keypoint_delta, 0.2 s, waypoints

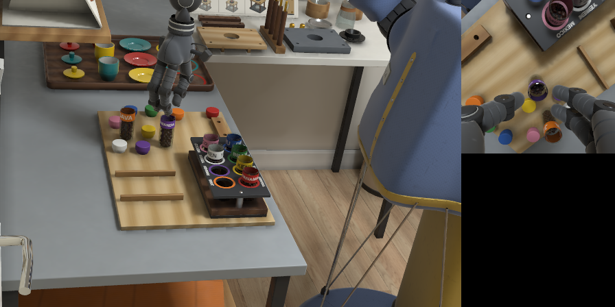R -36 825 1670, -3 100 -6, -48 -7 -87, 39, tips 0 -32 176, 15 30 178, -15 30 178. Base. Camera 960, 7 49 87, 99 -13 0

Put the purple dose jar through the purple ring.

R501505499497499497502499505t500501500i500499500m500500500 B500500500
